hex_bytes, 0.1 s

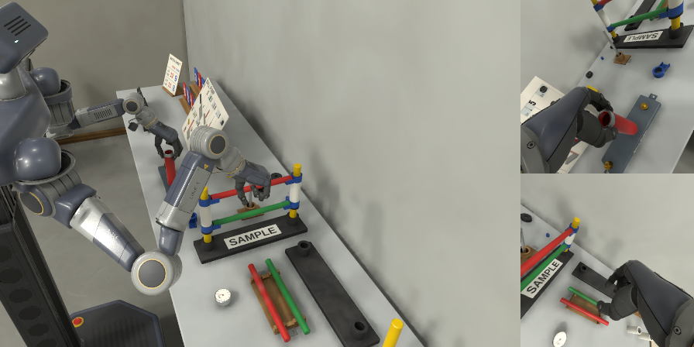R -4 668 807, 0 100 0, 93 0 37, 17, tips 15 24 124, 15 70 125, 6 44 74, -10 40 66, -22 39 59. L -336 854 1285, -1 100 0, -100 -1 9, 29, tips 16 -24 124, 24 -68 125, 6 -68 125, -10 -43 56, -22 -42 51. Base. Camera 1012, 1 59 81, 100 -2 0

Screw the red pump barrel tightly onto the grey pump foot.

805804801800800800D2F8008008008008008008008008008008008008008008007F97F57F681980388AD7E7E78B383380D7A681A8007A6826800800800800800800800800800
